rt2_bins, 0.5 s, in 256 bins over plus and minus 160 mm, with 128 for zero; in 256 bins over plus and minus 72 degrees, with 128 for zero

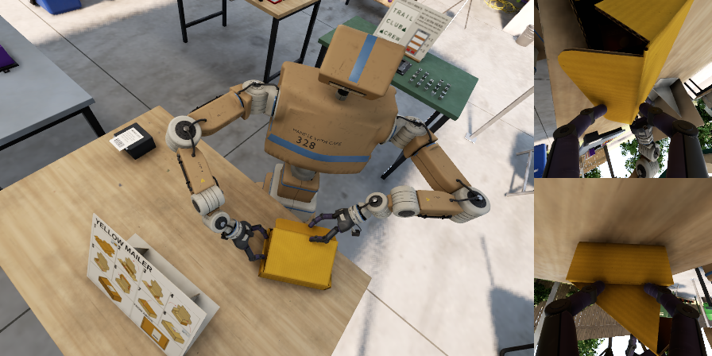R 445 -136 90, 0 72 -70, -100 0 0, 56, tips 0 -34 145, 0 38 145. L 380 20 164, 26 -67 -70, 93 -1 36, 46, tips 0 32 146, 0 -31 147. Base. Camera 711 -207 952, -54 3 -84, -16 98 15

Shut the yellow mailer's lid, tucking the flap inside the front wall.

0 128 128 128 128 128 128 172 128 126 128 128 130 128 144 129 112 128 103 129 163 128 128 128 128 128 128 128 128 128
